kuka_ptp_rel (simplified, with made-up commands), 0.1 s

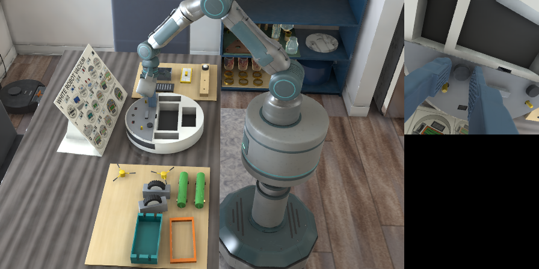R joints 15 41 99 15 46 -32, 558 -101 845, -1 20 -98, -9 97 20, 31. Torso joints 129. Base. Camera 337 1475 2103, 0 -74 -67, -100 -2 2

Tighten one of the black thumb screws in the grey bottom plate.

PTP_REL {A1 -0.05, A2 0.53, A3 -0.66, A4 -0.49, A5 0.70, A6 -2.09}
GRIP(26.5)
